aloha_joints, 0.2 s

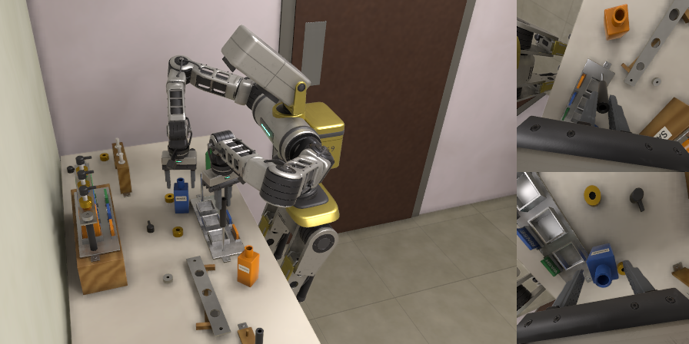R joints 107 34 -113 117 -83 72 4, 370 -110 960, 0 0 -100, 96 -27 0, 70. L joints 120 47 -105 134 109 -81 7, 297 146 1049, 0 0 -100, 97 25 0, 19. Torso joints 436. Base. Camera 639 1317 1983, -30 -77 -56, -94 34 3
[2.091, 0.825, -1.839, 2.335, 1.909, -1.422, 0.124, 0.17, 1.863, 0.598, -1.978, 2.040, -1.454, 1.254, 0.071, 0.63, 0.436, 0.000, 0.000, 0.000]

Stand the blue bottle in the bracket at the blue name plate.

[2.018, 0.810, -1.922, 2.366, 1.772, -1.343, 0.165, 0.12, 1.819, 0.589, -2.006, 2.035, -1.512, 1.217, 0.087, 0.63, 0.436, 0.000, 0.000, 0.000]
